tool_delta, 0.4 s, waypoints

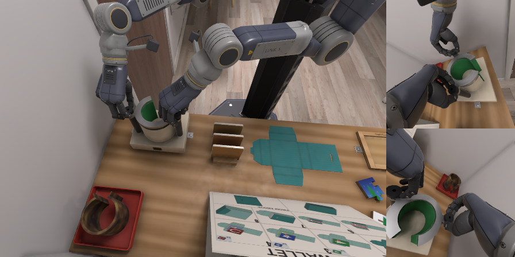R -203 469 340, 1 100 0, -21 0 -98, 20, tips 15 29 124, 23 64 125, 7 65 125, -10 43 56, -22 42 51. L -58 468 325, 0 100 0, 95 0 30, 20, tips 16 -28 124, 21 -64 125, 4 -62 126, -12 -57 122, -28 -59 109. Base. Camera 640, -2 86 50, 100 2 0

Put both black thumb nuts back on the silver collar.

R500501501500499594485t502515496i499495498m500491497r500500500l501499501 L499502501500501593486t500488497i499507498m500504498r500499500l500499500 B500500500
